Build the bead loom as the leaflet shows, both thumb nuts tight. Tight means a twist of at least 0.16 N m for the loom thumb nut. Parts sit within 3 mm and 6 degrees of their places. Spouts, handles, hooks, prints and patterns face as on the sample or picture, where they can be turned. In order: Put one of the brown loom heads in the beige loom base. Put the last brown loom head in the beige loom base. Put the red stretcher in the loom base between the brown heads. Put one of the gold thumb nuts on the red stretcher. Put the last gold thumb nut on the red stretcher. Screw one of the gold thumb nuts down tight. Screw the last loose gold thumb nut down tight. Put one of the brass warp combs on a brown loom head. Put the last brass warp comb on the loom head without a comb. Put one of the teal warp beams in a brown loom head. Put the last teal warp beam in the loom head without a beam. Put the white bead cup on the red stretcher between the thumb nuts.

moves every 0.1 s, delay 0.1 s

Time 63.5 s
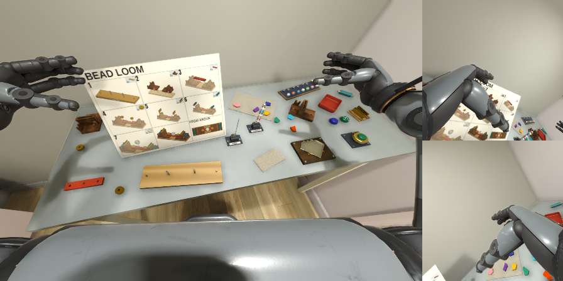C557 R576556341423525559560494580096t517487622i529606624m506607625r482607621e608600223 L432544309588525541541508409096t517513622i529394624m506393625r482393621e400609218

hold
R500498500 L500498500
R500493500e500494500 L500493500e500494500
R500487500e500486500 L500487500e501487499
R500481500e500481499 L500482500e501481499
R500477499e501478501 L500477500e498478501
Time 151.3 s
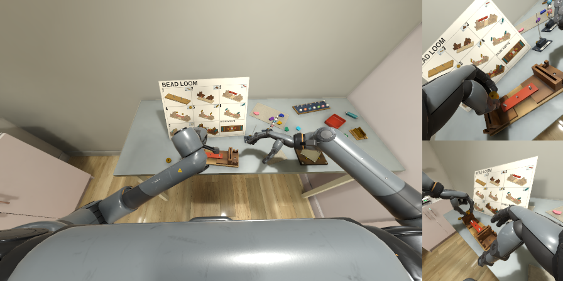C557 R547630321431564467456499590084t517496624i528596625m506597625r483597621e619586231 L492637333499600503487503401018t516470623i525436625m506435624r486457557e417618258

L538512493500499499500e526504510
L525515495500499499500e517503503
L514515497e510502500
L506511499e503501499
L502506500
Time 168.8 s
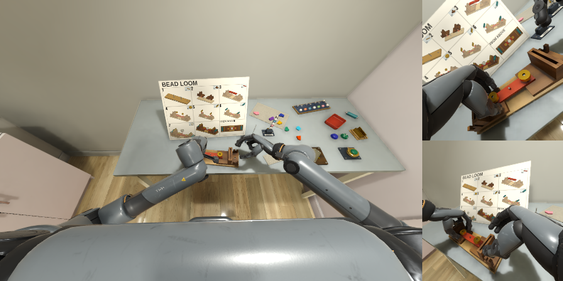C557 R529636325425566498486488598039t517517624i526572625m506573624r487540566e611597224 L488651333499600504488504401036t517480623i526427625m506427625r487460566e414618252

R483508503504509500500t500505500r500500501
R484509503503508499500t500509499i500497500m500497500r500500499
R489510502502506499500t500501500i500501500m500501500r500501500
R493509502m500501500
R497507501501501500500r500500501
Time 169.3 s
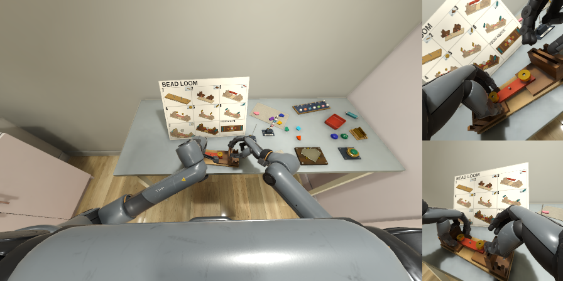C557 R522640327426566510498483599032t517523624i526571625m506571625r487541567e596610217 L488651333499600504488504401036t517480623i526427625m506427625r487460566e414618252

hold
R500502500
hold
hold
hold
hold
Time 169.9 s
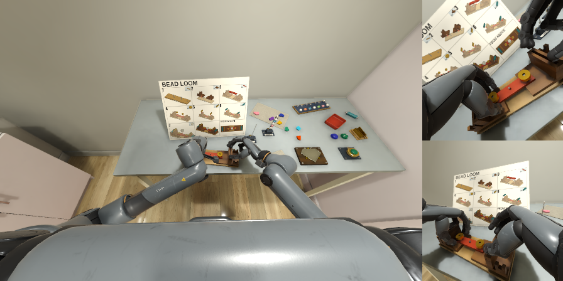C557 R522641327426566511498482598034t517521624i526572625m506572625r487540567e595610216 L488651333499600504488504401036t517480623i526427625m506427625r487460566e414618252

R500501500
R500506499
R500511499
R500512499
R500511500t499500500
R500511500499500499500
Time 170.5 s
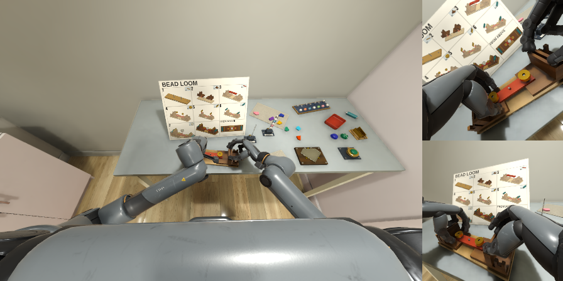C557 R522644327425565511499482598033t519522624i526572625m506572624r487540567e595610217 L488651333499600504488504401036t517480623i526427625m506427625r487460566e414618252

Rt496499500
hold
Rt495498500
Rt494498500
R500512500m500500501 L498500503498500499500
R500514500t493498500 L497500504497500499500
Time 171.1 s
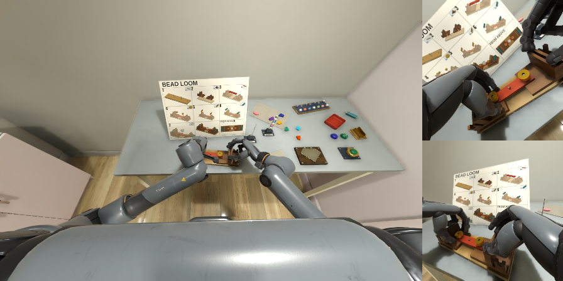C556 R522644328425565511499481598033t520522624i526572625m506572624r487540567e595610218 L488651333499600503488503401036t517480623i526427625m506427625r487460566e414618253

R500516499
R500517500t492497500
R500518500t491497500
hold
Rt490497500
Rt489496500m500500502
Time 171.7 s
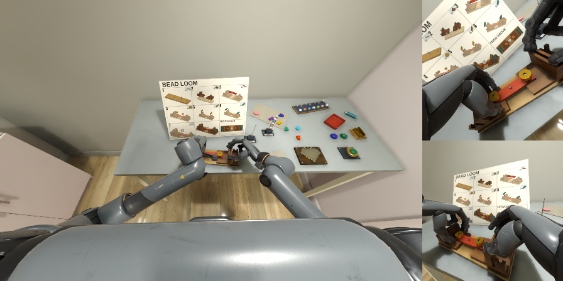C556 R522644328425565512499481598033t520523623i526572625m506572624r487540567e595610218 L487651334499600502489502401036t517480623i526427625m506427625r487460566e414618254

hold
Rt488496500
hold
Rt487496499
Rt486496499
hold
Rt485496499 L500502504
L500503505
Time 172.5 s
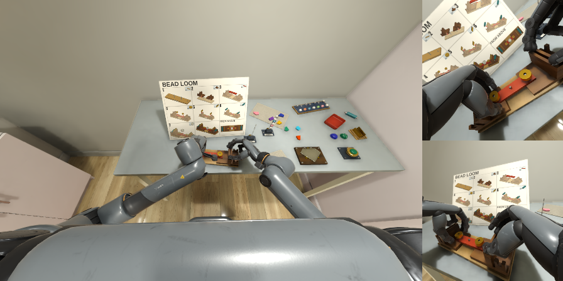C556 R522644328425565512499481598033t520522623i526572625m506572624r487540567e595610218 L488651334500600502489502401036t517480623i526427625m506427625r487460566e414618254

Rt484495499 L500502505
hold
Rt483495499
hold
Rm500500501
L499502505
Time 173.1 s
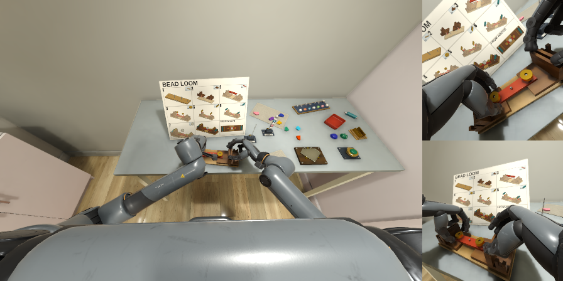C556 R522644328424564512499481598033t518523623i526572625m506573625r487540567e595610218 L487651335500600502489502401036t517480623i526427625m506427625r487460566e414618254

L497502507
Rt483494499 L496502507
Rm500499500 L497502507499500500500
Rt483493499 L497501507
L497501508
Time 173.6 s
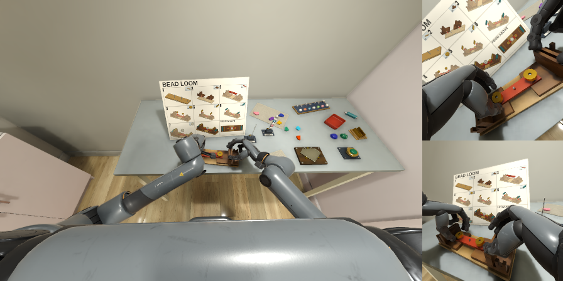C556 R522644328424564511499482598033t518523624i526572625m506573625r487540567e595610218 L486651336500600502489502401037t517480623i526427625m506427625r487460566e414617255

L497501508t499499500
Rt483492499 L498501508
Rm500499499 L498502509t499497500
L499502509t500496500
Rt483491499m500498499 L499502509t500495500
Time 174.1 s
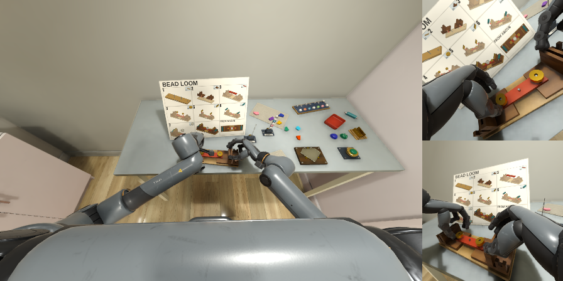C556 R522644328424565511499482598033t518523624i526572625m506573625r487540567e595610219 L484651339500600502489502401039t516483624i526427625m506427625r487460566e413617256

L499502509t501494500
L500501509t502493499
Rt483490499 L501501508
L503501508
L505502508
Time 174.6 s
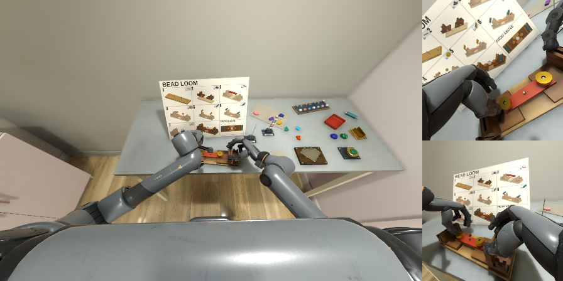C556 R522644328424565511499482598033t518523624i526572625m506573624r487540567e595610219 L484651342499600502489502401035t516479624i526427625m506427625r487460566e414616257

Rt483489499m500497500 L505502507t502498500
L505502507t503499500
L505502507
Rt482489498 L505502506t503501500
L506502504t502502501
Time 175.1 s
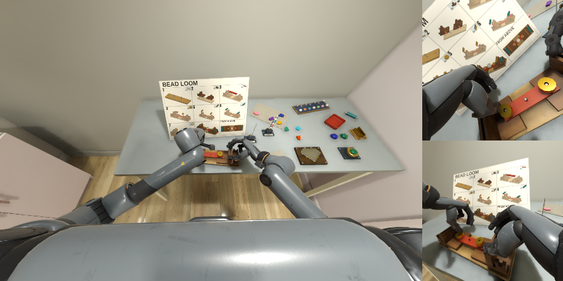C556 R522644328424565511499482598033t518522624i526572625m506572625r487540567e595610219 L486651345500600502488502401032t516476623i526427625m506427625r487460566e416617260

L506502502t502503501
L507502502t502504501
Rt492496500i500499500 L507502501
Rt497503499i500497499m500497499r500500498 L507502501t502505501
Rt499508499i500495499m500496499r500500497 L507503501t501506501
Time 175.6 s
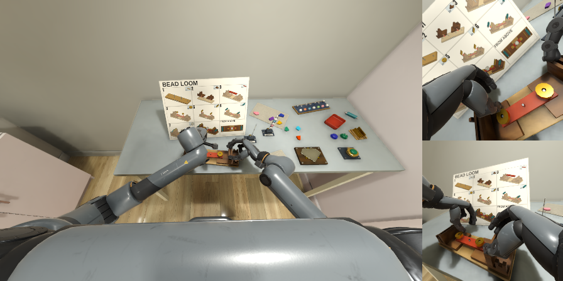C556 R522644328424565511499482598034t519521623i526571625m506572624r487540567e595610218 L489651345500600502489502401032t518476623i526427625m506427625r487460566e418617261

Rt499509499m500495499r500500497 L506503499t501506501
Ri500497500r500500497 L505503497t501506500
R502518498i500499500r500500497 L504502496t500507500
R503519497t498499500i500502500m500498501r500500497 L504502495
Rt498497501m500499502r500500497 L504502495t498508500
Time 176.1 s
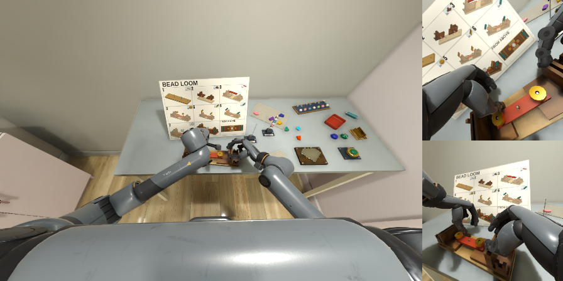C556 R521644328425565513499479598022t519530622i525567624m506571622r487540562e595610218 L492651344500600502489502401033t519477623i526427625m506427625r487460566e420618261

R503519498t498495501i500503500r500501498 L503503496
R503520498t498494502i500502501m500500502 L501503496t497508501
Ri500502501r500500501 L499503495
Rt498493501r500500503 L498503495t496507501
L497503496t496505500
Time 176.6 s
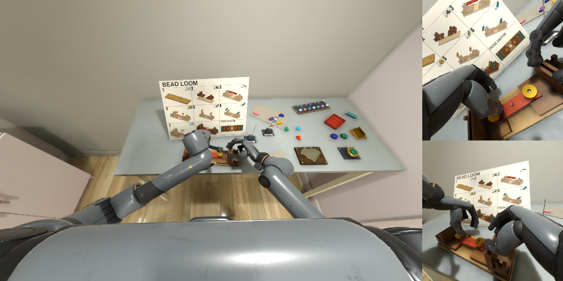C556 R521644328425564513499478598024t519531622i526571625m506571623r487541560e595610218 L493651341500600502489502401038t519481624i526427625m506427625r487460566e420618260

Rt498492501r500500503 L497503497t496503500
L497503497t495502500
L496502497t495500499
Rr500500501 L495502498t496499499
Ri500501500 L494502500t497497499
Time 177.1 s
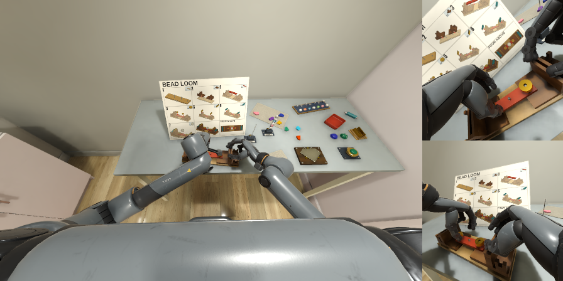C556 R521644328425564513499478598025t520530622i526571625m506571623r487541564e595610218 L492651338500600502489502401041t516485624i526427625m506427625r487460566e418619257

L493502501t498496500
Rr500499501 L493502501t498495500e492497499
L493502502t498494500
L494502503t498494499
L494502504t499493499
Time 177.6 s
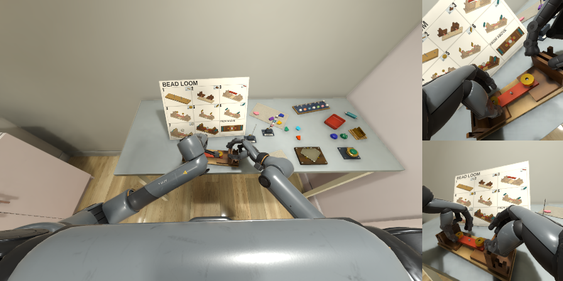C556 R521644329425564513499478598026t520529622i526572625m506572623r487540565e595610218 L489652337500600502489502401040t516484624i526427625m506427625r487460566e416618256

L494502506t500493499
L494501507t500492499
L495501508t501492499
L496502508t502491499
L496501507
